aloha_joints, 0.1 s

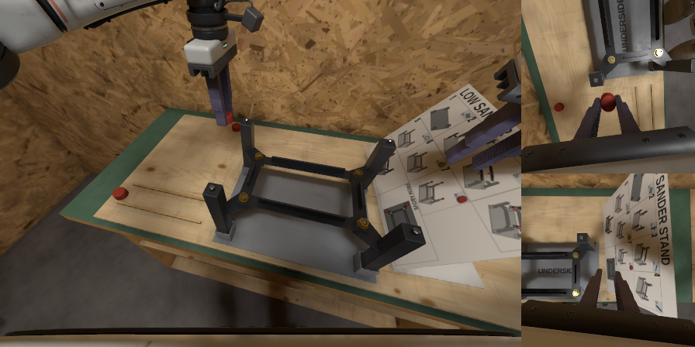R joints 128 75 -95 124 -77 105 72, 367 -339 284, 23 -7 -97, -38 -92 -2, 27. L joints 107 14 -96 61 -74 97 -57, 557 89 237, -1 0 -100, -97 24 1, 32. Torso joints 355. Base. Head 0 50. Camera 147 0 504, 64 0 -77, 0 -100 0
[1.874, 0.238, -1.670, 1.060, -1.291, 1.694, -0.991, 0.25, 2.229, 1.309, -1.653, 2.171, -1.336, 1.836, 1.264, 0.21, 0.355, 0.000, 0.000, 0.000, 0.001, 0.874]

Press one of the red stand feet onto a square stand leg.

[1.919, 0.108, -1.648, 0.862, -1.274, 1.768, -1.045, 0.17, 2.229, 1.309, -1.652, 2.171, -1.336, 1.835, 1.263, 0.21, 0.355, 0.000, 0.000, 0.000, 0.001, 0.873]
